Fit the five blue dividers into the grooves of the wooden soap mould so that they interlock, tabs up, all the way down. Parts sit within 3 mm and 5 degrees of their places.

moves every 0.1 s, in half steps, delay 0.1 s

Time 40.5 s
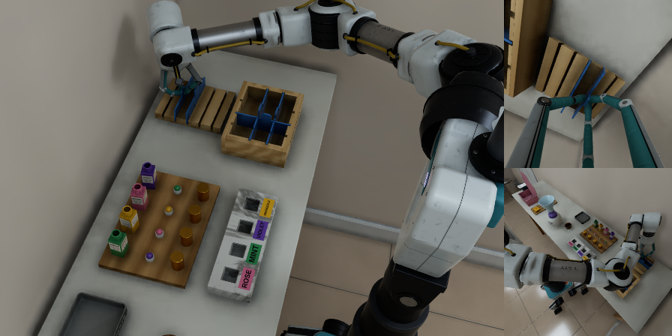C552 R468783535507597525404500528000t500491698i503503699m496503699e554704509

R506392495502496499500
R535392477502472499500e551456542
R569410454500444500500
R602440436499420498500
R619464428499408498500
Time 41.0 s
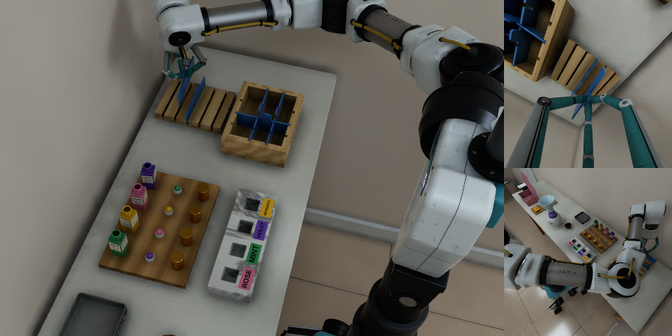C552 R471766533503596526401499515000t500492698i503503699m496503699e562697515

R623482424499402498500
R624490421499400498500
R624496421499398498500
R622498422499400498500
R615504425499404498500
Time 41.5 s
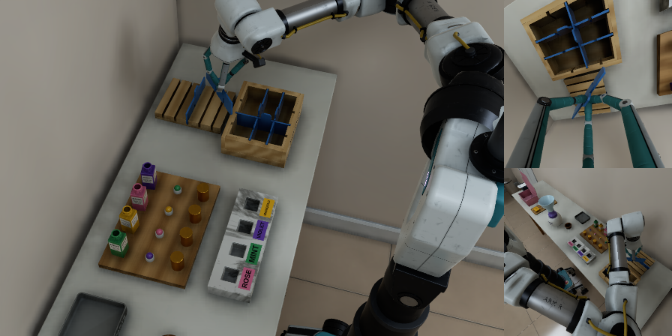C552 R495761518486596523415500448000t500492698i503503699m496503699e594692526

R607506431499410498500
R590512442499424498500
R572514452499438498500
R550518465499456498500
R532520478499472498500
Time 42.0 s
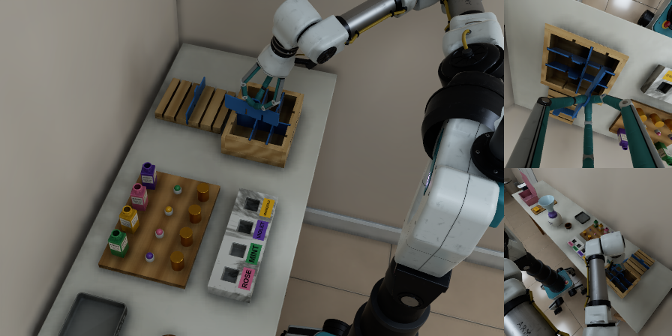C552 R516763504476596511461500408000t500492698i503503699m496503699e619683526

R516520488
R508520494
R505514496498498501500
R501506497
hold
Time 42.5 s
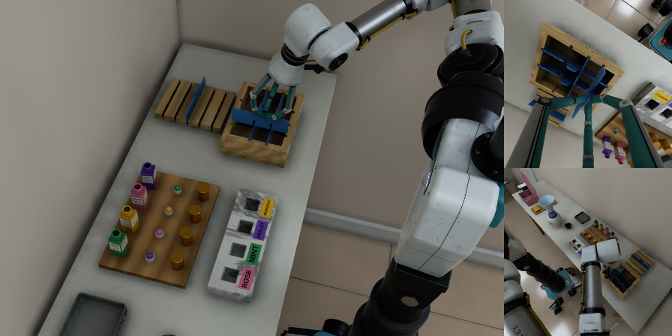C552 R520768501475597506473500404000t500492698i503503699m496503699e624681525

hold
R501498497
R501502497
R501508497
R501512497498500501500
R500512496
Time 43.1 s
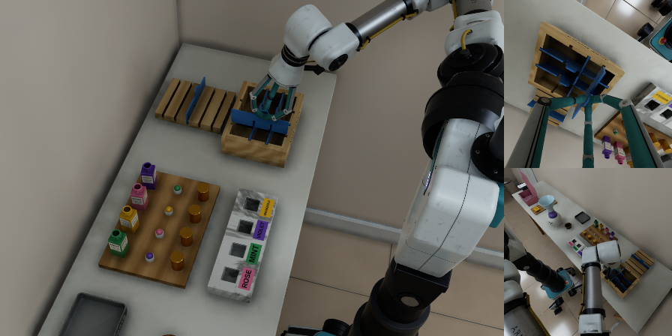C552 R520769501475597506473499404000t500492698i503503699m496503699e624681525

R500512496
R501510497
R501512497
R501512497
R501512497
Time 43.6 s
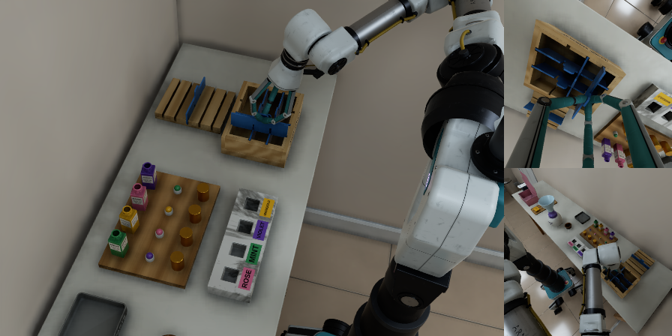C552 R520772501474597505473498404000t500492698i503503699m496503699e623682525

R501512497
R501512497
R501512497
R501512497
R500512496
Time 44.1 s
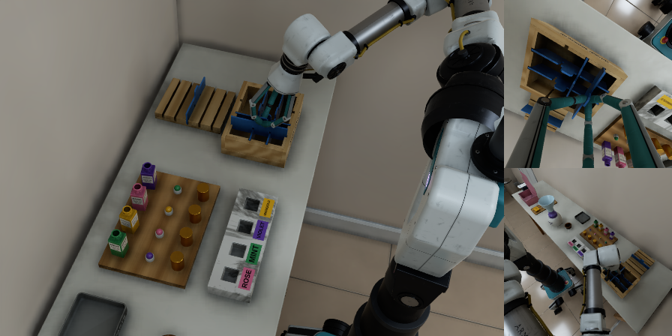C552 R520776501474597505473498404000t500492698i503503699m496503699e623683525

R500512496
R500512496
R501512497
R501512497
R501512497
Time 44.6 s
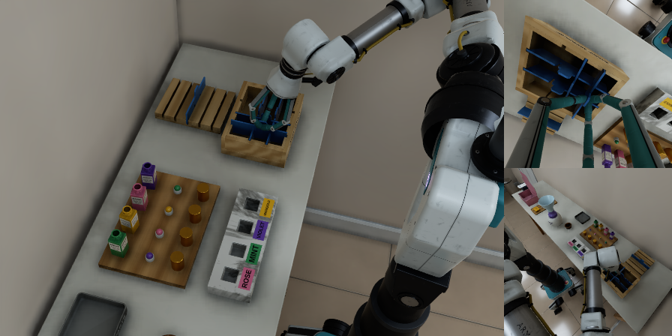C552 R520779501474597505473498404000t500492698i503503699m496503699e622685525

R501512497
R501512497
R501510497
hold
hold
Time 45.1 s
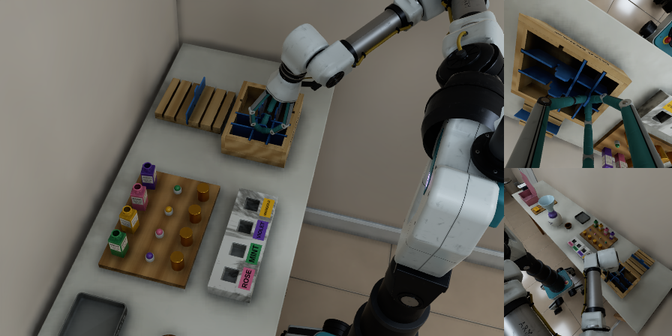C552 R520781501474597505473498404000t500492698i503503699m496503699e622686525

R501502497t500515494i481488490m519488490
Rt500506498i492495497m508495497
Rt500499500i501500500m500501500
R501496497t500499500i501501500m499501500
R501482497t500499500i502501500m499501500
R499464498498502501500t500498500m498500500
R490440507494512501500t500496500i504502500m496502500
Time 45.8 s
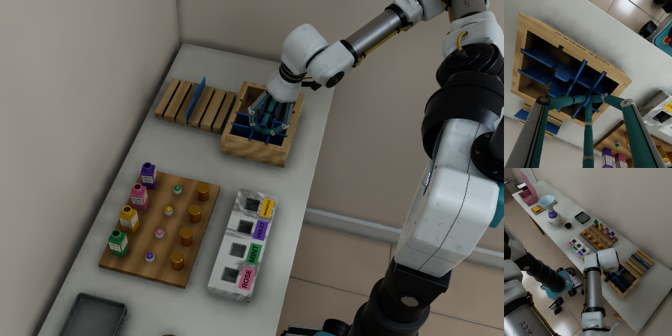C552 R520780501474596505473498404005t500489699i506505699m494505699e622685525

R476428520487526500500t500493500i508504500m493503500
R452438543471546496500t500495501i507503500e481484507
R431458560460564495500t500498501
R418476570454578491500
R415486574451582486500t500501500i501500500m499500500
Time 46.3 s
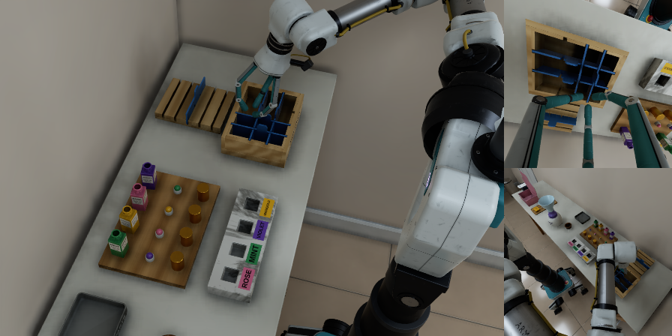C552 R512770508476597496447483417019t500483699i513508699m487508699e619683526

R414490574452584483500
R414494574452584479500
R414500574455584475500
R415504574456582472500
R418510570459578469500e362522480
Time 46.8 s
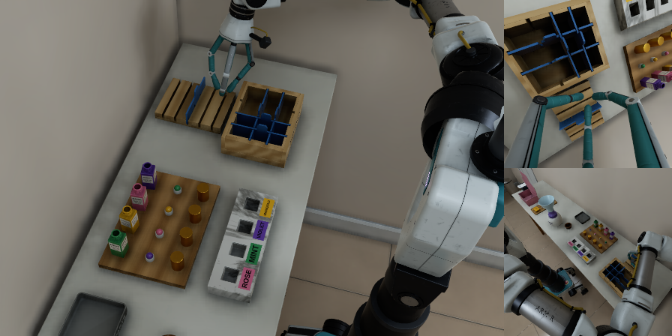C552 R493769523482595474407475472020t500483699i514508699m486508699e599689526

R422512568462574467500
R431520560467564469500
R444530549473554471500
R466534532483536479500
R485530514492520488500
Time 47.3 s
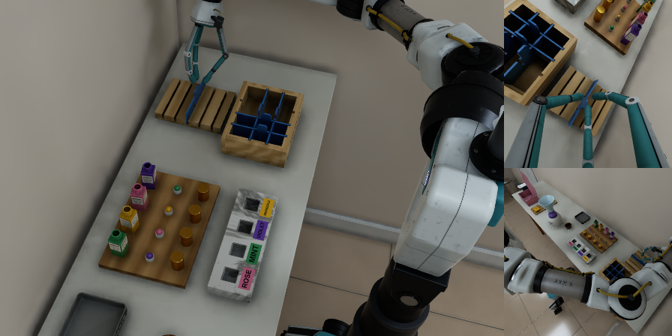C552 R477774536487589456403498525020t500483699i514508699m486508699e563693517

R500520504
R504510500
R504502498
hold
hold
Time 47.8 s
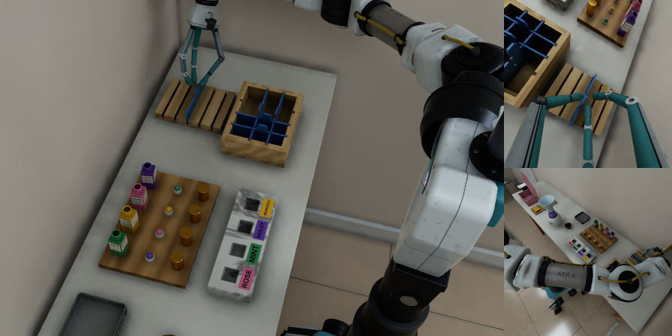C552 R476777537487589456404500529020t500483699i514508699m486508699e560694515

hold
hold
hold
R504496494
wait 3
R504514494t500501500
